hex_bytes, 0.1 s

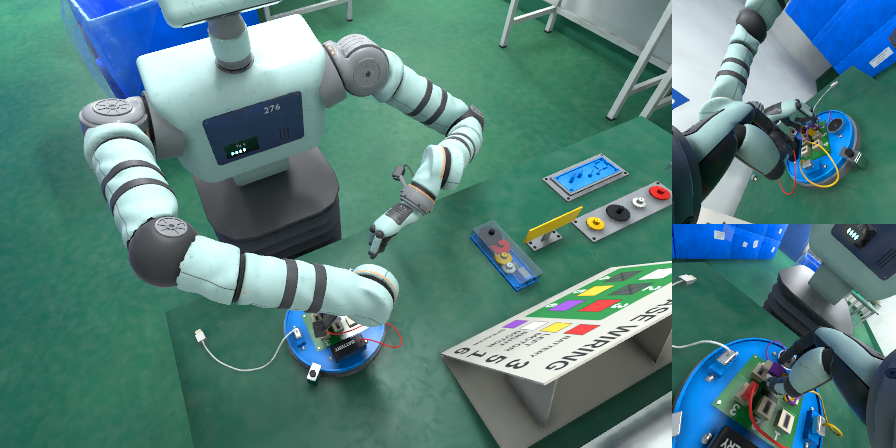R -70 711 363, -19 98 -8, -43 -1 90, 13, tips 12 22 104, 13 58 106, 5 37 62. L 33 646 437, -30 91 -29, 64 41 64, 0, tips 18 -37 68, 15 -39 104, 5 -37 63. Base. Camera 771, -5 78 62, 100 6 0

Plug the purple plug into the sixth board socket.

7F68078127FF8BB80ED50800800800800800800800800800800800800800800800FFF800800800800800800800800800800800800
